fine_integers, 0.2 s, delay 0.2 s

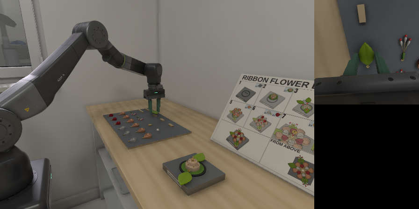R 691 272 41, 0 0 -100, -100 2 0, 36. Base. Camera 247 -601 346, 45 85 -27, 88 -47 -1
69096,27179,4127,21987,-22429,-30,3580,0,0,0

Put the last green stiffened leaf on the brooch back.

69070,27150,4874,21994,-22436,-36,2044,-5,-15,-1
